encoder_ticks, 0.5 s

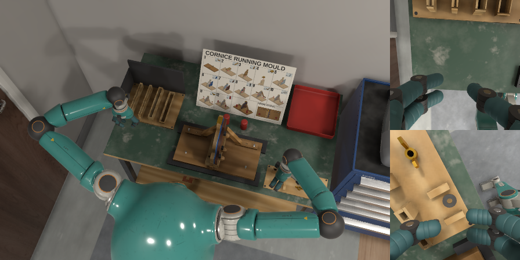R joints 68 110 -57 125 103 -73 -120, 349 -389 69, -9 4 -100, -91 41 10, 26, tips 0 -24 130, 12 20 131, -12 20 131. L joints 118 98 -83 125 -72 87 -37, 397 303 177, 0 0 -100, 1 -100 0, 28, tips 0 23 146, 12 -22 147, -12 -22 147. Torso joints 413. Base. Camera -265 -246 1718, 41 15 -90, 28 -96 -3
2821,3295,1405,3473,3223,1214,679,26,0,-24,130,12,20,131,-12,20,131,3388,3163,1101,3469,1232,3041,1623,28,0,23,146,12,-22,147,-12,-22,147,413,0,0,2048

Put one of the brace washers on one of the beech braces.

2803,3312,1404,3510,3164,1256,503,22,0,-20,129,12,19,130,-12,19,130,3388,3163,1101,3468,1232,3041,1623,28,0,23,146,12,-22,147,-12,-21,146,413,0,0,2048
